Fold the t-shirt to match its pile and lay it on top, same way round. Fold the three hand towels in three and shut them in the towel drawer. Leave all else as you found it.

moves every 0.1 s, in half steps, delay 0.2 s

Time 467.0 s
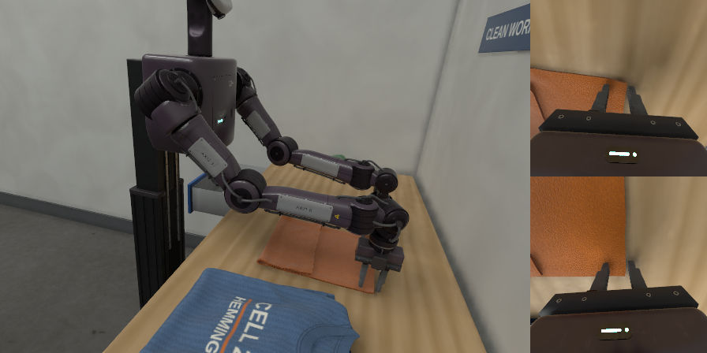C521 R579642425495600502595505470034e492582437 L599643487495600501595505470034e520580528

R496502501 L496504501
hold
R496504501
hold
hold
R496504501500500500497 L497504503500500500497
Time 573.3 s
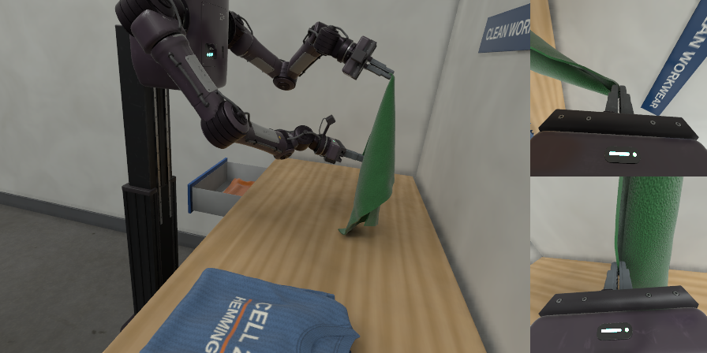C521 R587576503597525497497500400002e477542443 L593510494584538460542409503002e522521591

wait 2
L495496497e509480510
Le516458518
Le517448520
Le515446520
Le514446517
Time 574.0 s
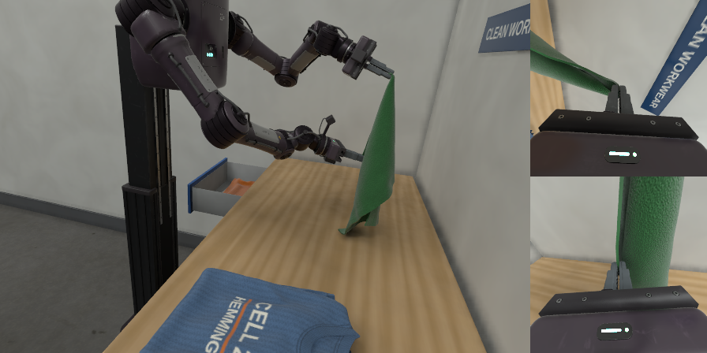C521 R587576503597525497497500400002e477542443 L592510494584537460542409503002e524516593

Le512448517
Le510448511
Le509448510
L497496497e509450508
Le508452504
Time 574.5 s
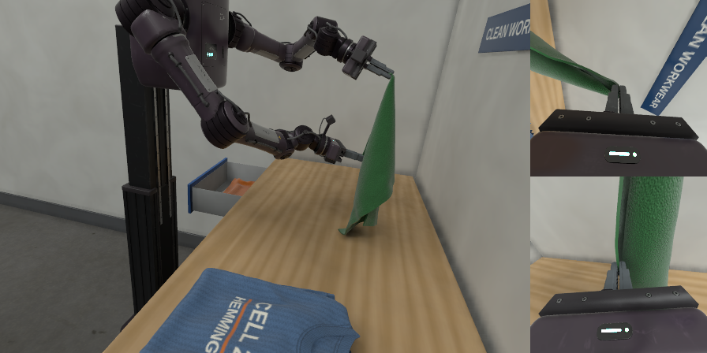C521 R587576503597525497497500400002e477542443 L592510494584538460542409503002e527501598

Le505452503
Le505454503
R494496500 L495496497498500501500e505458503
R482488502 L495494497492496502500e503478497
R467480502501502502500 L497490499485492507500
